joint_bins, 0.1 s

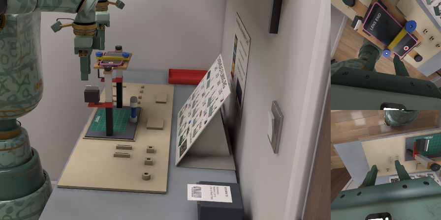R joints 139 59 -126 125 138 -96 81, 379 -269 300, 0 1 -100, -9 100 1, 50. L joints 119 13 -98 107 141 -99 -34, 372 0 316, 1 0 -100, 42 -91 0, 45. Torso joints 356. Base. Camera 656 -1549 741, -3 92 -39, 100 5 4

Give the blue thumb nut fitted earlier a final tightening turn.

128 128 128 128 128 128 128 116 128 128 128 129 128 128 129 105 128 128 128 128
